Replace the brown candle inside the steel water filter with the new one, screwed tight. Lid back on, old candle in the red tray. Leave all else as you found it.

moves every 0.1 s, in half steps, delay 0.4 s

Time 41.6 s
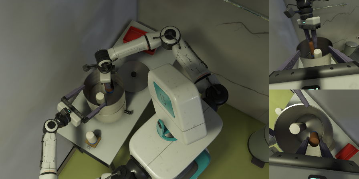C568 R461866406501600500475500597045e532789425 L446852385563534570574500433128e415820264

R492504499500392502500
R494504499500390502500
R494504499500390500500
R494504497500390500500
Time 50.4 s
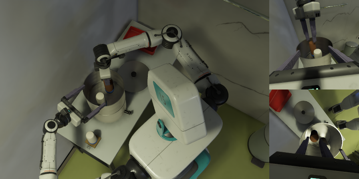C568 R461848406499600500516500401034e533784425 L446852385563534570574500433128e415820264

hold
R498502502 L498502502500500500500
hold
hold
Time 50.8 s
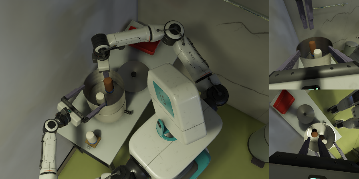C568 R461834407499600500514501401017e533777424 L446852385563535570574500433128e415819264

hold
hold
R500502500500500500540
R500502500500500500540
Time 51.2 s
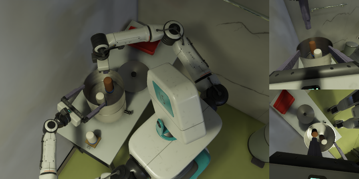C568 R460834407499600500514500401000e533777424 L446852385563534570574500433128e415820264

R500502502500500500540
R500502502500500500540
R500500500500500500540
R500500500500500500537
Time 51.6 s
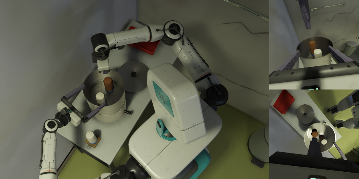C568 R461834407499600500514500401000e533777424 L446852385563534570574500433128e415820264

hold
hold
hold
R500508500 L500504500
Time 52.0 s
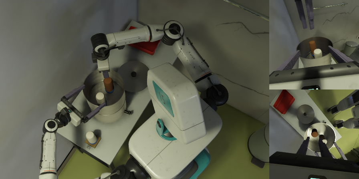C568 R461834407499600500514500401060e533777424 L446852385563534570574500433128e415820264

R500518500 L500506500
R500534498 L500514500
R500552498 L500522500
R498568498 L500526500
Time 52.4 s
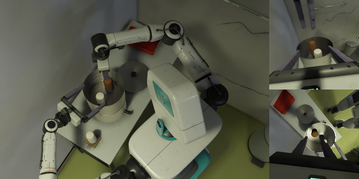C568 R461834407499600500514500401060e533777424 L446852385563534570574500433128e415820264

R498578500 L500530500
R498578500
R498572500
R498562502
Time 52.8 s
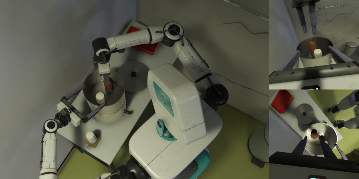C568 R461845406499600501514501401060e533782425 L446852385563533570574500433128e415821264

R498550502
R500534502
R498518502
R498508502
